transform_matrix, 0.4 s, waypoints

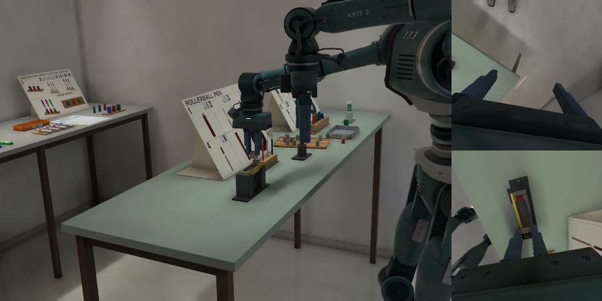R 538 -68 128, -1 1 -100, 91 -41 -1, 19. L 419 407 306, 0 0 -100, 0 100 0, 110. Base. Camera 487 1412 543, 9 -96 -27, -100 -8 -4
right matrix: 0.408 0.913 -0.005 0.538 0.913 -0.408 0.006 -0.068 0.003 -0.007 -1.000 0.128; gripper: 0.019
left matrix: -1.000 -0.001 0.000 0.419 -0.001 1.000 0.000 0.407 0.000 0.000 -1.000 0.306; gripper: 0.110
base: 0.000 0.000 0.000

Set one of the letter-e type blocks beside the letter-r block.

right matrix: 0.408 0.913 -0.005 0.537 0.913 -0.408 0.005 -0.068 0.003 -0.007 -1.000 0.124; gripper: 0.000
